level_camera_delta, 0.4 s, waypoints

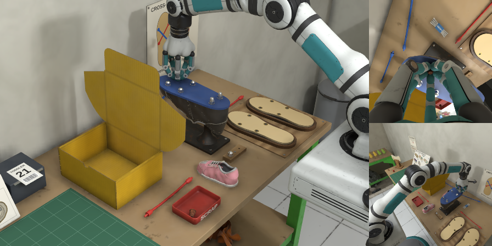R 8 898 1671, 0 100 0, 54 0 -84, 10, tips 0 -13 146, 12 -4 146, 7 10 146, -8 11 146, -13 -4 146. Base. Camera 1906, 2 55 84, 100 -3 0

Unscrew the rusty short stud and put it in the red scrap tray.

R500497500500500500501t500499500i501500500m500501500r500501500l500500499 B500500500
